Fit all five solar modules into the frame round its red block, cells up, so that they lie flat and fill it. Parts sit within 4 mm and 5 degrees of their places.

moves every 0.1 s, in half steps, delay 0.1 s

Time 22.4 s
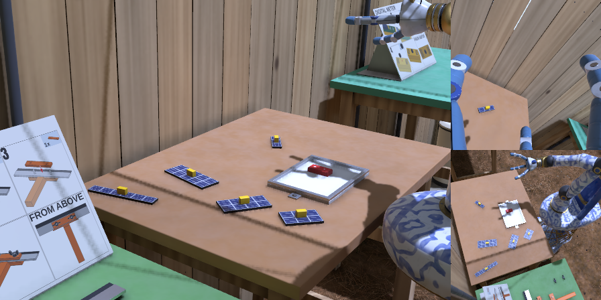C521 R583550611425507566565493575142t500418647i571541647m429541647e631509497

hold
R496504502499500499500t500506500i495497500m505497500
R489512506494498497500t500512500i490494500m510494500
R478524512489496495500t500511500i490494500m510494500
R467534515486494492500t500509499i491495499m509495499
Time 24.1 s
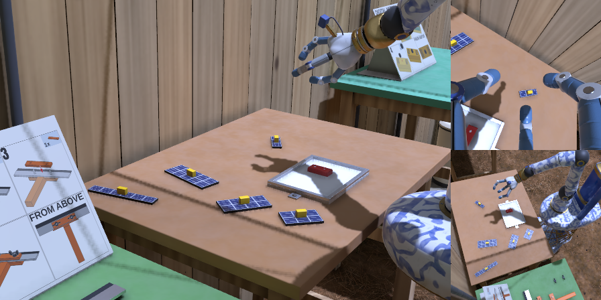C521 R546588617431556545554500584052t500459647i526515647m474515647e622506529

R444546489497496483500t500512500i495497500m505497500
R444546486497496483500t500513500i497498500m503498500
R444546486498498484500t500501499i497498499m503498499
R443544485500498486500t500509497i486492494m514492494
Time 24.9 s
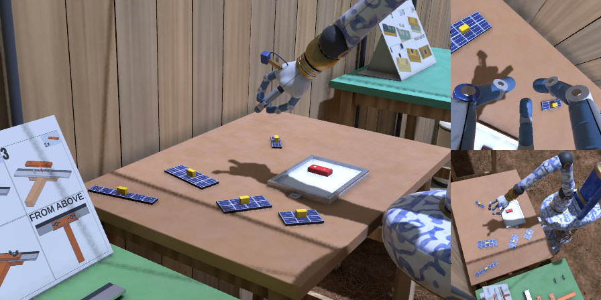C521 R521608609444572541548488587029t500475646i518511646m482511646e607511545

R444536469505498489500e458520527
R442534468507496490500
R444534466508496491500
R445534462510496493500
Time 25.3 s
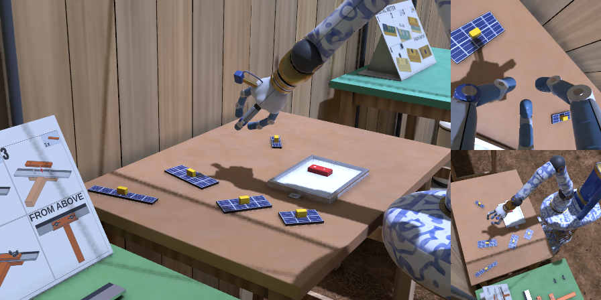C521 R507618600449574544545479587030t500477646i519512647m481512647e597516550

R445532459508496494500
R446530458510496495500
R448528456510496495500
R449528455511496497500
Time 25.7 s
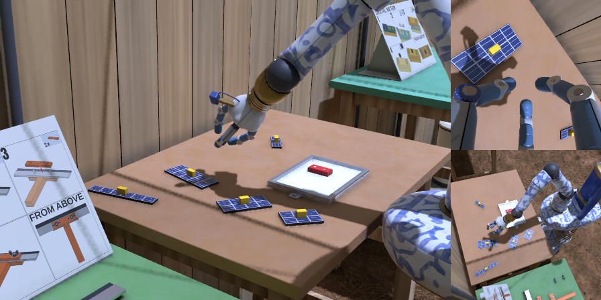C521 R495625591451573548541471586030t500477646i519512647m481512647e586522551

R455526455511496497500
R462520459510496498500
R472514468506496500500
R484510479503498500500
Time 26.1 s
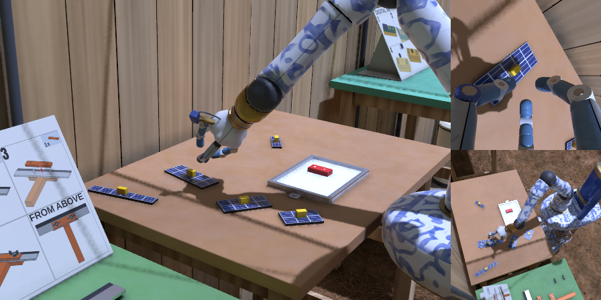C521 R488629583451571551538465585030t500477646i519512647m481512647e577528549

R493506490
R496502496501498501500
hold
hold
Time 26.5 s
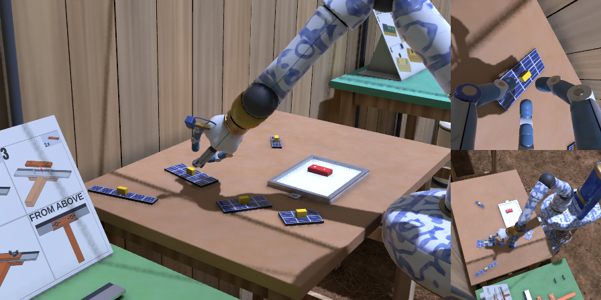C521 R486630582450570551538464585030t500477646i519512647m481512647e576528549

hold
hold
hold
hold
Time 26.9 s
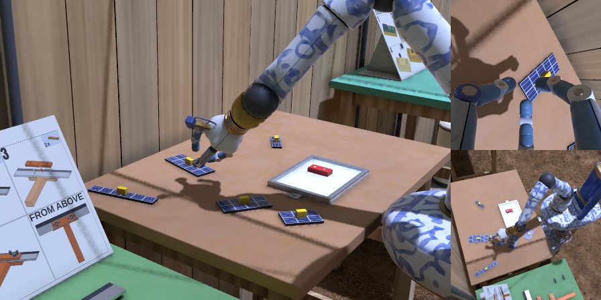C521 R486630582450570551538464585030t500477646i519512647m481512647e576528549

R498500517499502499500
R494500538497504497500
R488502563496506496500
R484504581494506495500
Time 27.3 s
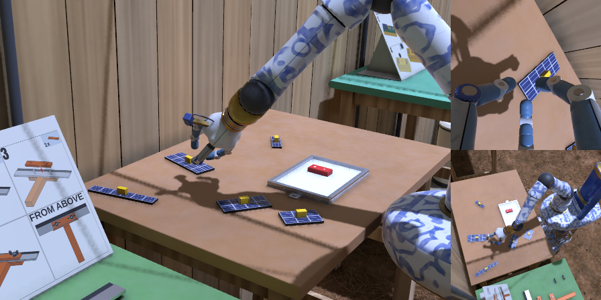C521 R485630590453572551540465585030t500477646i519512647m481512647e575531552

R483508583494506495500
R484510575496506496500
R486512553496504499500
R490512529496502499500
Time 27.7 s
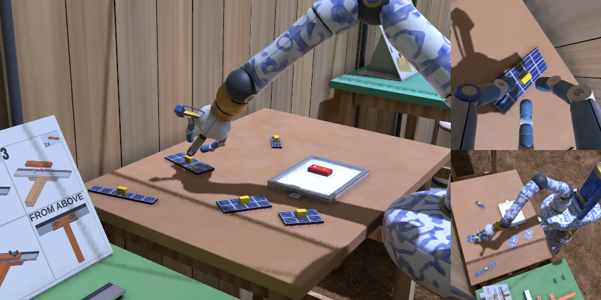C521 R481633606458576550542468585030t500477646i519512647m481512647e573538561

R493506513
hold
hold
hold
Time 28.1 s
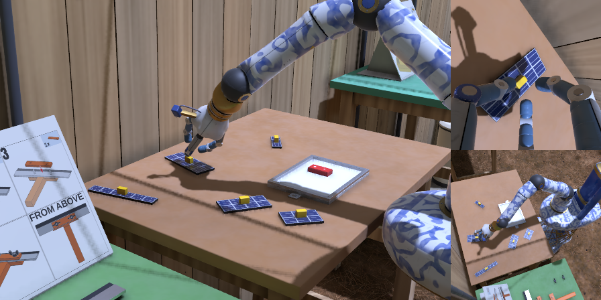C521 R481633608459576549542468585030t500477646i519512647m481512647e573540562

R495510509
R491520519
R488524522
R486524517t500502500i498498500m502498500
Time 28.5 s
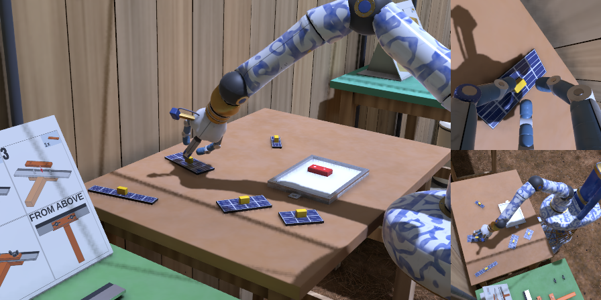C521 R479637611459576549542468585030t500477646i519512647m481512647e571544564

R489516512501500501500t500504500i496497500m504497500
R493510507i496497500m504497500
Rt500504500i495497500m505497500
R500502500t500504500i495498500m505498500
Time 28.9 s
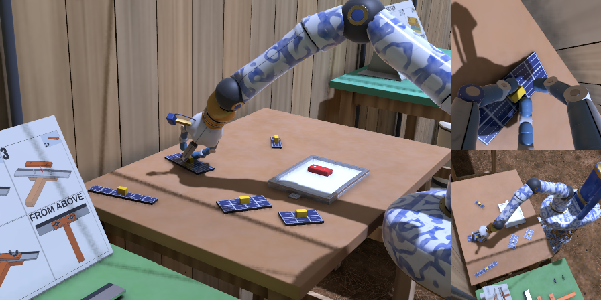C521 R477640613458576550542468585020t500481646i515509647m485509647e569547565

Rt500504501i495497500m505497500
Rt500504501i495497500m505497500
R500502500t500505500i495497500m505497500
Rt500500499i495497499m500500499
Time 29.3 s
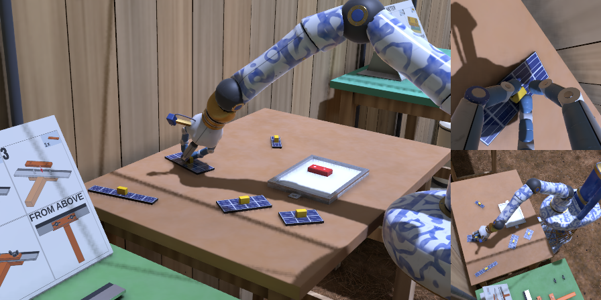C521 R477640613458576550542468585010t500485648i510506647m489507648e569547565

R500502500i495497500
Rt500501499m502498498
Rt500507498i495497497m508494497
Rt500511496i491495493m512492494
hold
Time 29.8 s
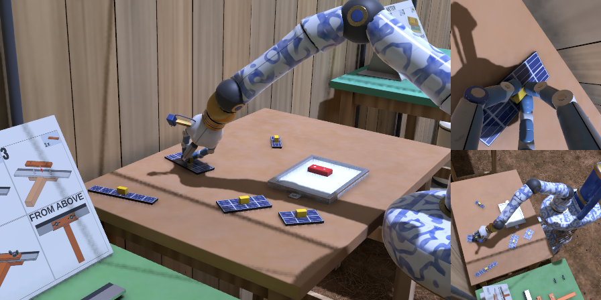C521 R477641613458576550542468585006t500485647i505503646m490507647e569547565

Ri494497496
Ri497498498m511491494
hold
R500494500
R500486500
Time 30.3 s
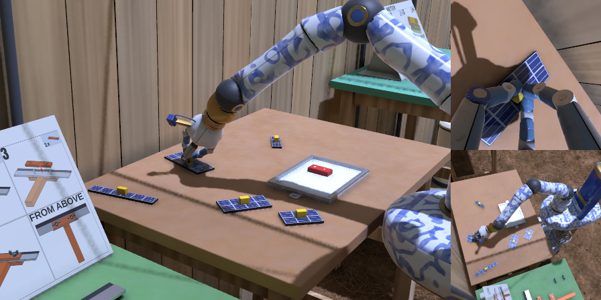C521 R477640613458576550542468585003t500486647i503501644m491508647e569547565

R500476500
R500472500i497499499m509490493
R501472501
R503476500t500511495i495498498m511488492
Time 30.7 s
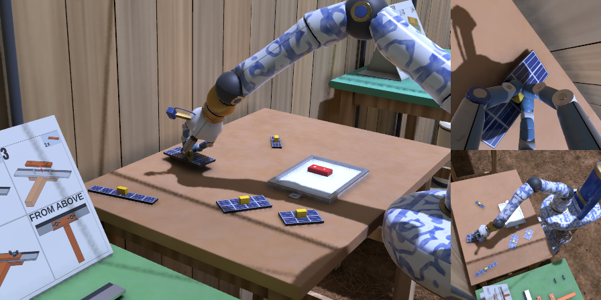C521 R477634613458576550542468585003t500486647i503501644m491507647e571544565

R501486499t500512494i494498496m512487491
Rm513487490
Rm513486490
Ri494498497
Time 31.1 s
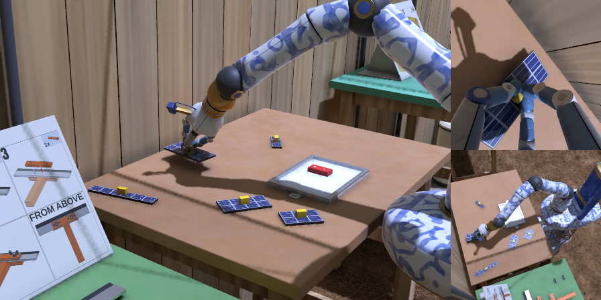C521 R477633613458576550542468585003t500486647i503501644m491507647e572543565

R503496500500502500500m512486490
R517484494500508500500
R535474483500516500500
R559468473501528501500
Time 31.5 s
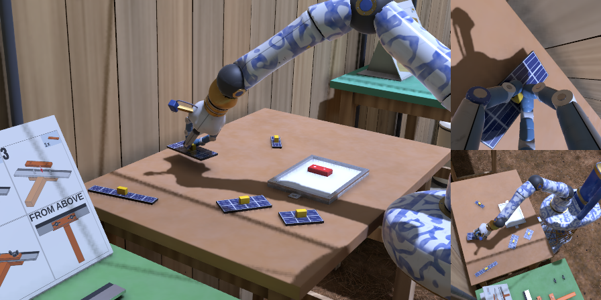C521 R483629610462576554550468580003t500486647i503501644m491507647e573539562

R578472466500538503500
R595480460500546503500i495499498m512485490
R603490457501550501500
R606496454503552503500
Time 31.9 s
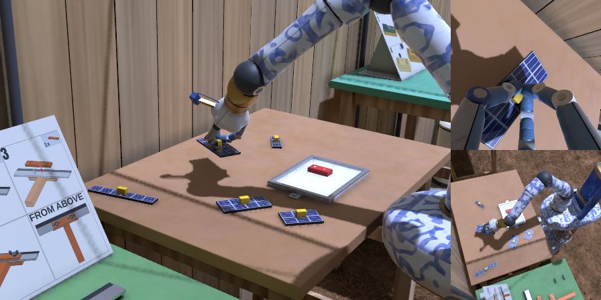C521 R504626601480574564575470559003t500486647i503501644m491507647e579528552

R605498453503552503500
R606500454500552500500
R606500454500554500500t500513493i496500498m512485490
R606500454501554499500
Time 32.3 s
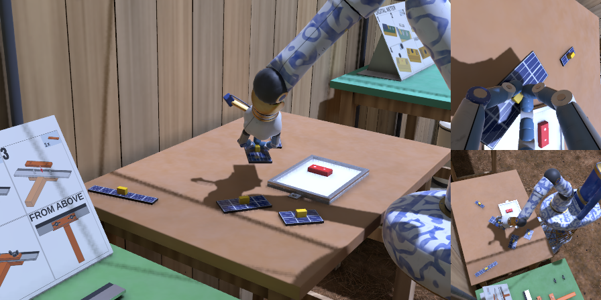C521 R525625593501574568591471530003t500486647i503501644m491507647e583522544

R606500454500552497500
R605504456498552496500
R603508457500552497500i497500499m512484490
R592508460500548497500
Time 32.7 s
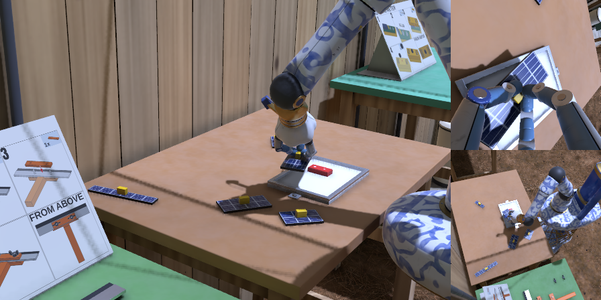C521 R549626583527573563595471494003t500486647i503501644m491507647e586518540

R577506468499540499500
R554508477499528499500
R534512488499518499500
R515518495
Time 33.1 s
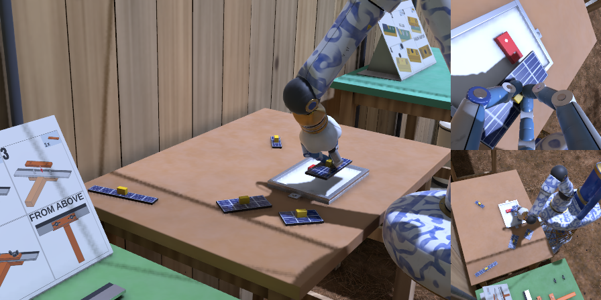C521 R563629578540574555592471473003t500486647i503501644m491507647e588517540

R504518498
R501512499
hold
hold
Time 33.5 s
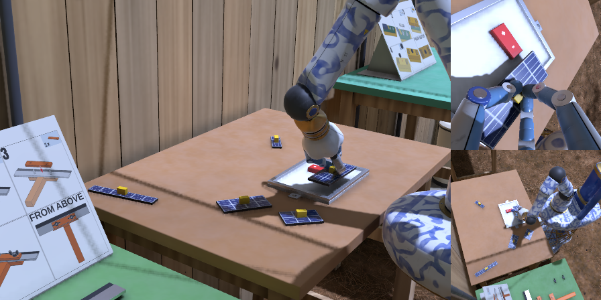C521 R563631577540574554591470472003t500486647i503501644m491507647e586519541

hold
R497502503500500497500
R496506504
R497512506500498497500
R499514504
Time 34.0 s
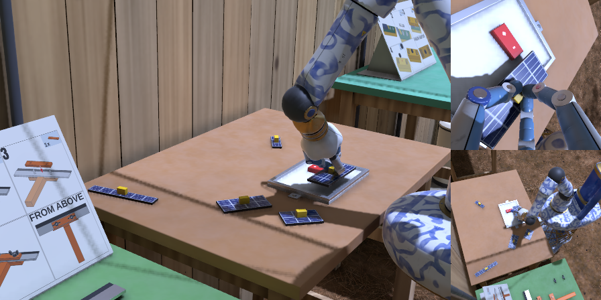C521 R563632578541573554591469473003t500486647i503501644m491507647e584520542

R497510503501498499500
hold
hold
hold
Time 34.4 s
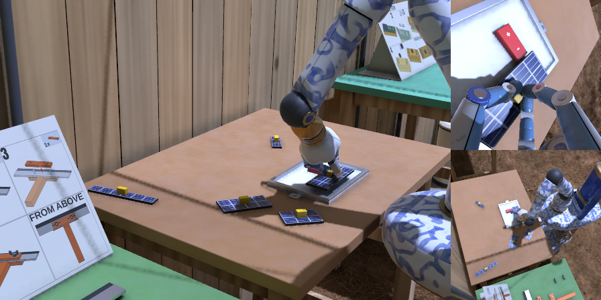C521 R562634579542572555591468474003t500486647i503501644m491507647e582521542

hold
R500502500500502500500
R500506500t499514493i498500499m512484489
R500510500
R500510500
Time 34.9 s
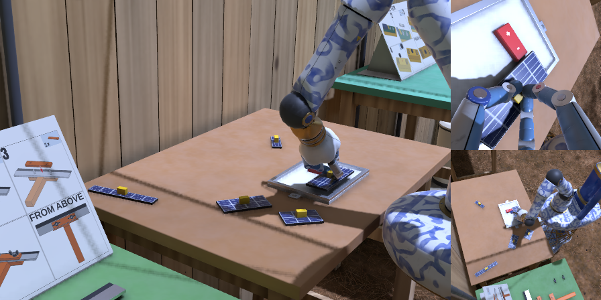C521 R562635579542572555591468473003t500486647i503501644m491507647e581522542

R500510500
R500508500
R500508500
R500506500
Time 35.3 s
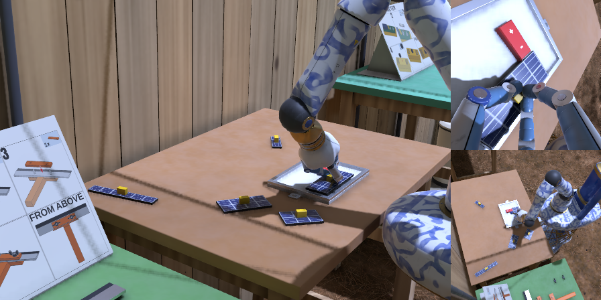C521 R562637579542572555591468473003t500486647i503501644m491507647e580523543

R500504497
R500502494
hold
hold
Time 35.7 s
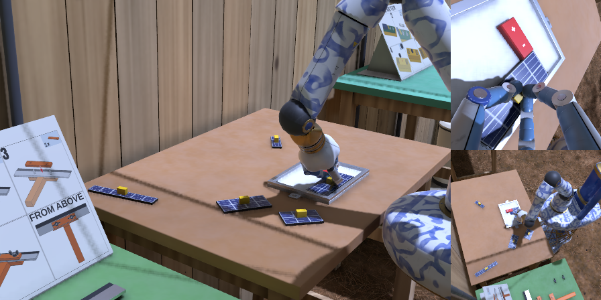C521 R562639578542572555591468473003t500486647i503501644m491507647e579524543

R500500500
hold
Rt500507497i499500500m507492496
Rt500499500i499500500m501500500
R500498500i501501500m499500500
Rt500499500i502501500m499500500
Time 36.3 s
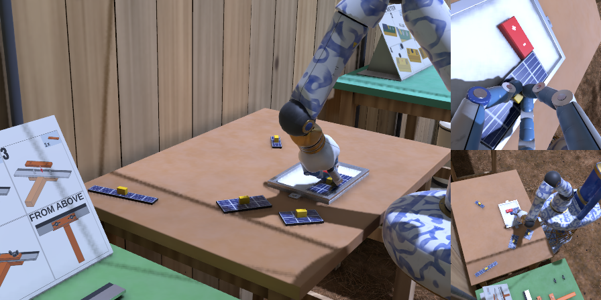C521 R562638578542572555591468473006t500484647i504502644m490508648e579524543

Rt500498499i503502500m498500499
Rt500498499i503502500m498501499
Rt500491499i511507501m491504499
Rt500494500i512507502m492503500
Rt500497500m494502500
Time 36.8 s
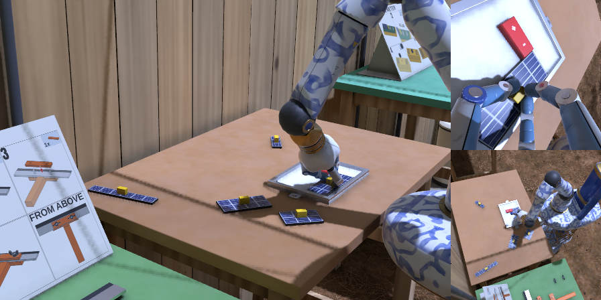C521 R562638578542572555591468473018t500479646i510506645m485510647e579524543

Ri506503501m498500500
R501492501i503502501
R501480501
R499472499
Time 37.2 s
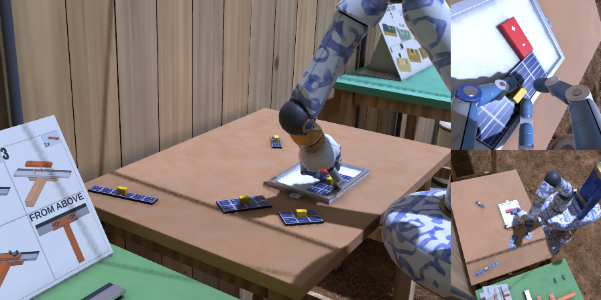C521 R562637578542572555591468473027t500478646i518510646m481511647e581522542

R494470495
R481468485497494500500t500494500i506503500m495503500
R462464473497480500500t500493500i507504500m494504500
R446466461497468500500m494503500
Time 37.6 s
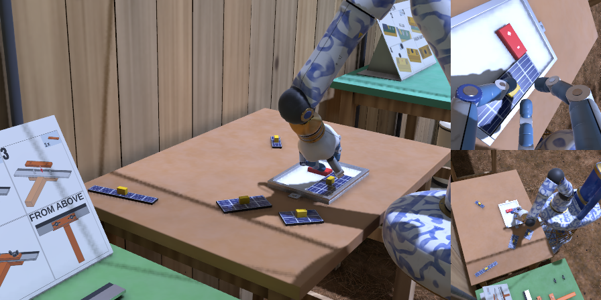C521 R559630576539573556592468477033t500475646i521512647m479512647e585519539

R433476451496460502500
R428486448494456503500
R425492449493454502500
R423496450494454500500
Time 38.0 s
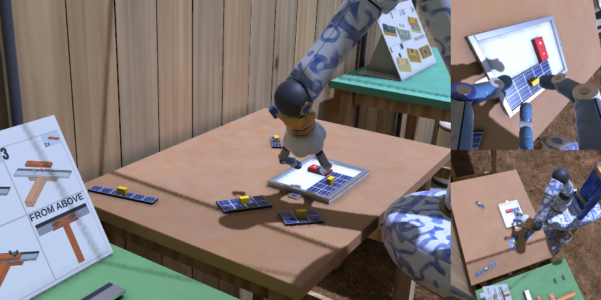C521 R541625563517576563594469512042t500471646i525515647m475514647e585517534

R423502450494454500500
R422510451494454500500
R422514454494454500500
R428520463493456499500
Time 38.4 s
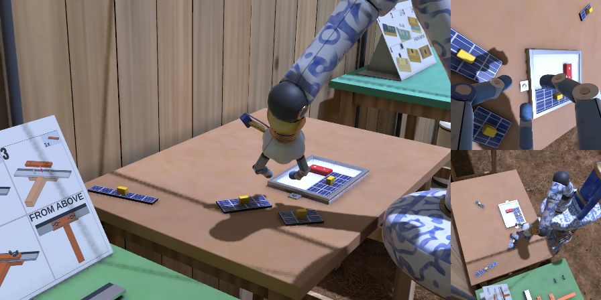C521 R523627552496578562584469545042t500471646i525515647m475514647e581520532

R437526474494462500500
R454526487496472502500
R473522499497480500500
R489514506497488500500
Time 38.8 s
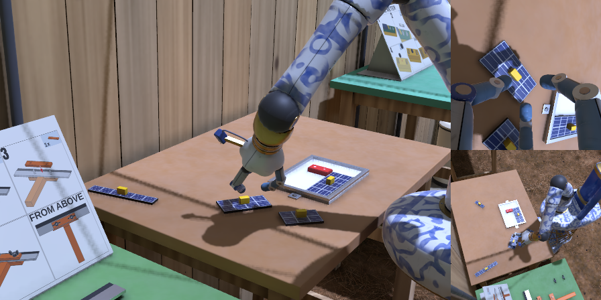C521 R512632549483580557571470563042t500471646i525515647m475514647e576523533

R499506504
hold
hold
hold
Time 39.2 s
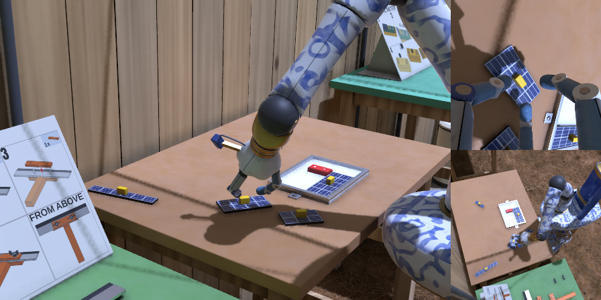C521 R512633549482581556570471565042t500471646i525515647m475514647e576523534

hold
R496508510
R495520520
R495526523500498500500
R495524520t500502500i497498500m503499500
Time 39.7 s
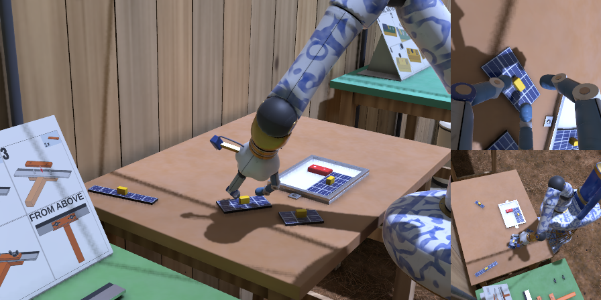C521 R511637552482581556570470565042t500471646i525515647m475514647e574525535

R495518514t500504500i495497500m505498500
R497512509m504497500
Rt500504500i495497500m504497500
R500502500t500504500i495497500m504497500
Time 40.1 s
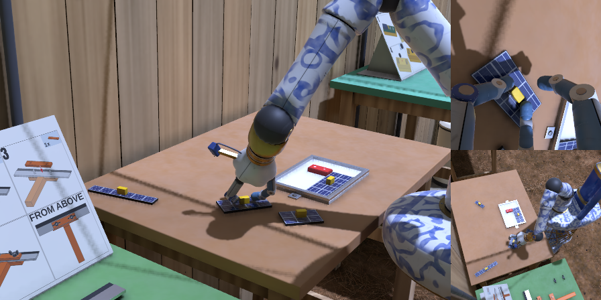C521 R511640555481581556570470565033t500475646i521512647m479512647e573527536

Rt500504500i495497500m505498500
Rt500504501i495497500m505498500
R500500500t500504501i495497500m505497500
Rt500499500i495497500m500499500
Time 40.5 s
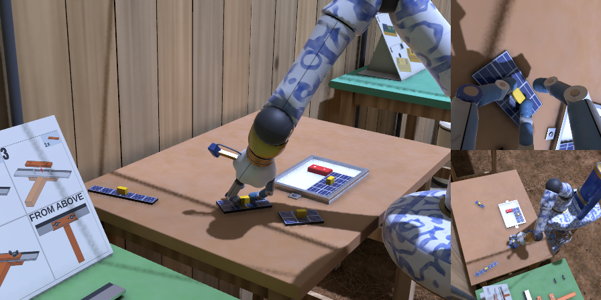C521 R510640555481581556570471565022t500479647i515508647m483510647e572527536

R500502500i495497499
Ri495497500
Ri495497500
Ri496498500
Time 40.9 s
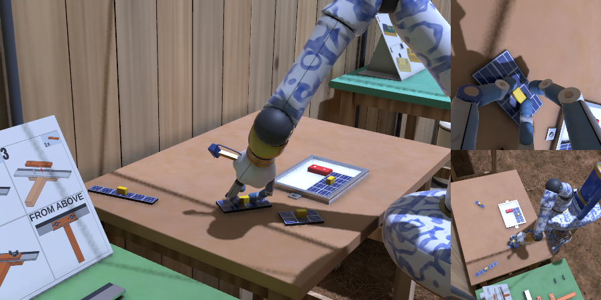C521 R510640555481581556570471565020t500477647i510506647m483510647e572527536

Ri495497500
Rt500503499i497498498m505497498
Rt500507497i493496494m510494495
Rt500511495i489494491m514492492
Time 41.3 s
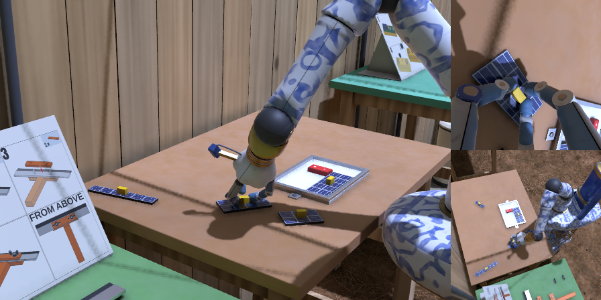C521 R510640555481581556570471566013t500479646i503502645m485510646e572527536

Rt500511496m513491493
Rt500510496i493496496
Rt500506498i499499500m507493496
Rm507492496
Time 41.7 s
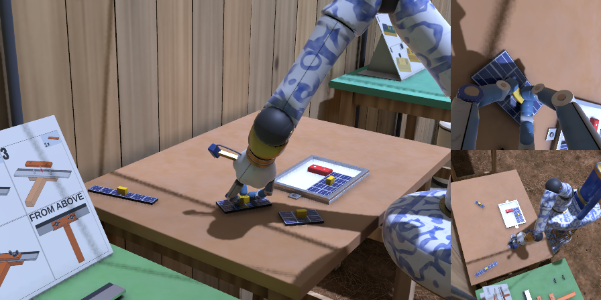C521 R510640555481581556570471565010t500480646i501501642m486510646e572527536

hold
Rt500507497
R500494500
R500486500
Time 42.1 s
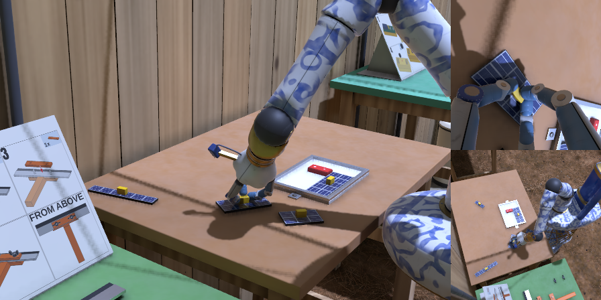C521 R510640554481581556570471566010t500479646i501501643m485510646e572527536

R501476501
R500470500
R501472499m507491495
R500476500
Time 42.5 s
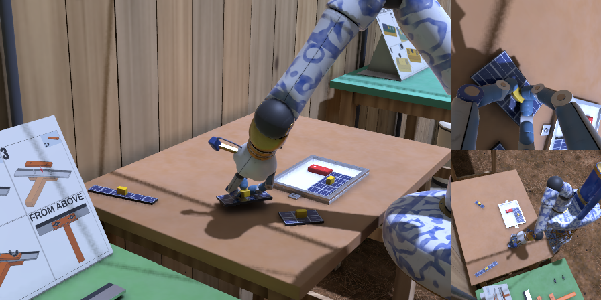C521 R510634554481581556570471566010t500479646i501501643m485509646e576524536

Rt500508497m508490495
Rt500509496i498499499m509490493
R500498500t500510496i497498499m511489493
Rt500511495i497498498m511488492
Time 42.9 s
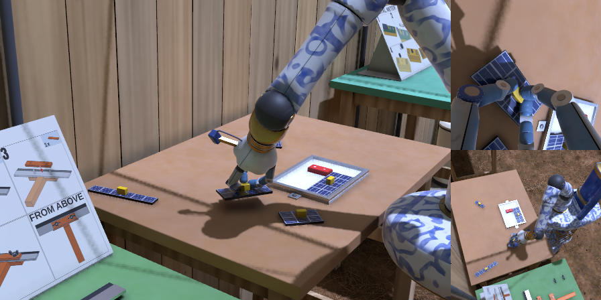C521 R510633555481581556570471566010t500479646i501500643m486509646e577523536

hold
hold
R514492511501506501500i498499499
R530484523503514503500
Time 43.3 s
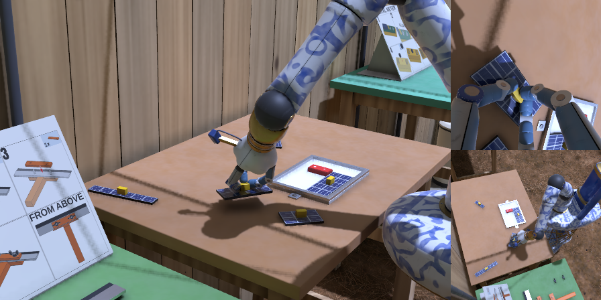C521 R511632555481580556570471565009t500479646i500500642m486509646e578523536

R549478538504524501500
R565476550506530503500
R578482560506536503500
R586488567507542504500
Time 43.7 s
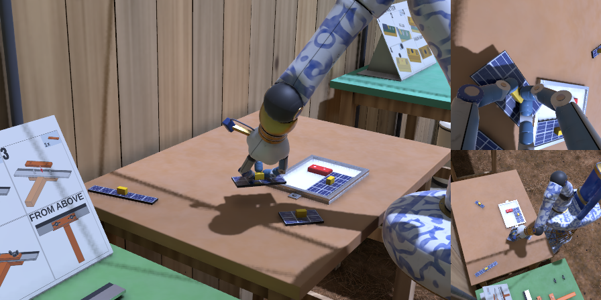C521 R523628564491578562582471549009t500479646i501500642m486509646e585518536

R586496570509542503500
R588500569507542501500t500512495i499500500m510487493
R588500569504542498500
R587500571501542499500
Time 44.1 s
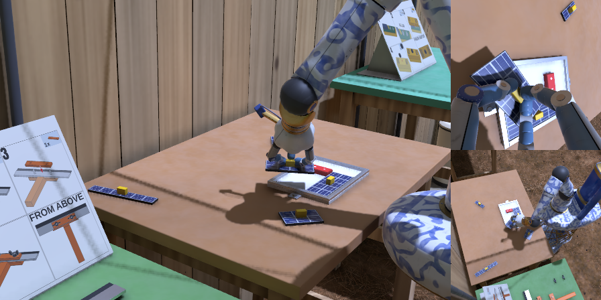C521 R543627580510575565594471520009t500480646i501500643m485509646e589516538

R587504571501542499500
R587506568501542499500
R575512560500536500500
R561516549500530500500
